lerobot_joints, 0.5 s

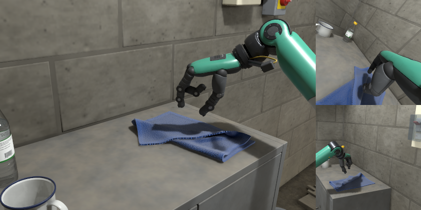R joints 8 13 112 35 -82 -39, 674 60 111, 27 14 -95, 74 61 30, 23, tips 21 28 153, 22 89 154, 9 54 93. Camera 158 631 400, 71 -61 -35, -65 -76 1
{"j1.pos": 8.2, "j2.pos": 13.2, "j3.pos": 111.9, "j4.pos": 34.7, "j5.pos": -81.8, "j6.pos": -39.2, "grip.pos": 20, "thumb_x.pos": 21.4, "thumb_y.pos": 27.5, "thumb_z.pos": 153.0, "index_x.pos": 22.3, "index_y.pos": 88.9, "index_z.pos": 154.4, "middle_x.pos": 8.7, "middle_y.pos": 53.9, "middle_z.pos": 92.9}

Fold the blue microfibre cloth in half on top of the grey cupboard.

{"j1.pos": -2.6, "j2.pos": 14.8, "j3.pos": 110.0, "j4.pos": 20.3, "j5.pos": -76.3, "j6.pos": -49.6, "grip.pos": 20, "thumb_x.pos": 21.5, "thumb_y.pos": 27.0, "thumb_z.pos": 153.1, "index_x.pos": 21.6, "index_y.pos": 88.9, "index_z.pos": 154.9, "middle_x.pos": 8.7, "middle_y.pos": 54.5, "middle_z.pos": 92.7}
